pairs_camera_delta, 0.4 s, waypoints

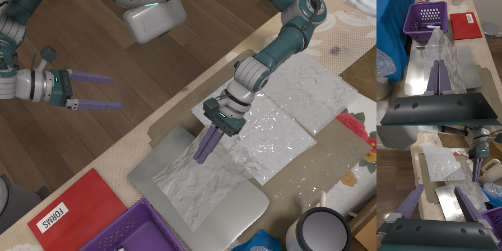R -182 -78 776, 84 4 53, 34 73 -60, 80. L 28 74 767, -44 78 45, -69 -62 38, 2. Camera 1658, -11 -42 -90

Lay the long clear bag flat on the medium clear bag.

R: position x=+0 y=+0 z=+0 | L: position x=+101 y=-110 z=+36 rotation rx=+0.4 ry=+1.0 rz=+2.9 grip=-2
